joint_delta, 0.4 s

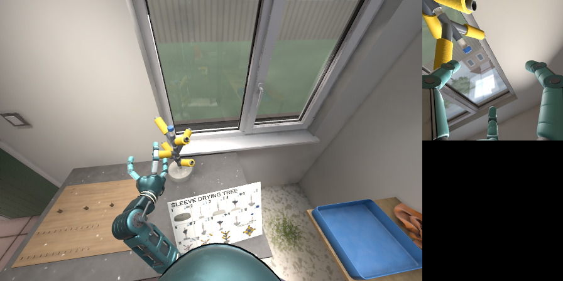R joints -63 8 133 -56 -90 1, 440 298 425, 90 36 23, -38 42 82, 131, tips 0 -75 153, 64 37 152, -64 37 152. Torso joints 750. Base. Head 8 43. Camera 112 12 851, 72 10 -68, 14 -99 0

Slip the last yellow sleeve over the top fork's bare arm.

done
